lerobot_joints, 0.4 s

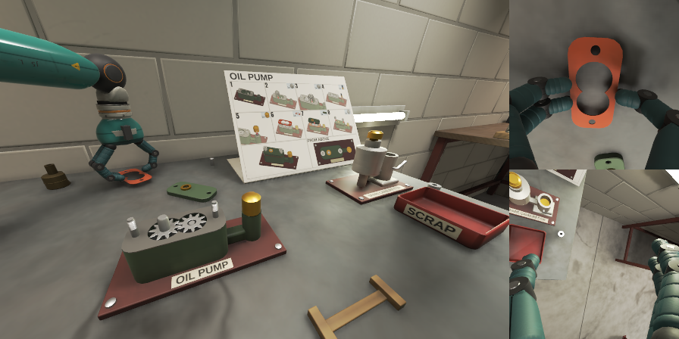R joints 61 97 -11 118 -99 96 -92, 475 -409 1134, 53 -20 -82, 52 -70 50, 126, tips 0 -75 146, 12 74 147, -12 74 147. L joints 82 54 -62 63 -99 86 -10, 605 309 831, -1 2 -100, 81 -59 -2, 45, tips 0 31 130, 12 -31 131, -12 -31 131. Torso joints 445. Base. Camera 198 -1 1021, 92 -1 -39, -2 -100 0
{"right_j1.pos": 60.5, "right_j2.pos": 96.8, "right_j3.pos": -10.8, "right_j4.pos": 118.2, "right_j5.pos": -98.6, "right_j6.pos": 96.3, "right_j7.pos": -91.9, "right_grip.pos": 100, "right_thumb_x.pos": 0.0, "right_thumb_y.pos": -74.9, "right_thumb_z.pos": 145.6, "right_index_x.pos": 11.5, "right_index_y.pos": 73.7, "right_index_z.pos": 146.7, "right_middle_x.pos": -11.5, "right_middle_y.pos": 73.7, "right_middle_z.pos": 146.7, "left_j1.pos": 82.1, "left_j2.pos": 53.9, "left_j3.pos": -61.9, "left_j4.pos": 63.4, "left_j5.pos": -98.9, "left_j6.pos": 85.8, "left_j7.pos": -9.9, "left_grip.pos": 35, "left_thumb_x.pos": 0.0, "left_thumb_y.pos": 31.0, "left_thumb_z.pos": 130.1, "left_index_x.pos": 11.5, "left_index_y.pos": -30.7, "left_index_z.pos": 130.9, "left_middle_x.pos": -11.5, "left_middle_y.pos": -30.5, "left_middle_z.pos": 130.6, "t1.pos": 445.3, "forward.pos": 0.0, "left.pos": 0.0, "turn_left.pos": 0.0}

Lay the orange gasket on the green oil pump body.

{"right_j1.pos": 60.5, "right_j2.pos": 96.8, "right_j3.pos": -10.8, "right_j4.pos": 118.2, "right_j5.pos": -98.7, "right_j6.pos": 96.3, "right_j7.pos": -91.9, "right_grip.pos": 100, "right_thumb_x.pos": 0.0, "right_thumb_y.pos": -74.9, "right_thumb_z.pos": 145.6, "right_index_x.pos": 11.5, "right_index_y.pos": 73.6, "right_index_z.pos": 146.8, "right_middle_x.pos": -11.5, "right_middle_y.pos": 73.6, "right_middle_z.pos": 146.8, "left_j1.pos": 83.8, "left_j2.pos": 60.3, "left_j3.pos": -59.1, "left_j4.pos": 84.2, "left_j5.pos": -96.0, "left_j6.pos": 92.7, "left_j7.pos": 17.1, "left_grip.pos": 23, "left_thumb_x.pos": 0.0, "left_thumb_y.pos": 26.2, "left_thumb_z.pos": 128.6, "left_index_x.pos": 11.5, "left_index_y.pos": -26.6, "left_index_z.pos": 130.6, "left_middle_x.pos": -11.5, "left_middle_y.pos": -26.9, "left_middle_z.pos": 130.2, "t1.pos": 445.4, "forward.pos": 0.0, "left.pos": -0.1, "turn_left.pos": 0.0}
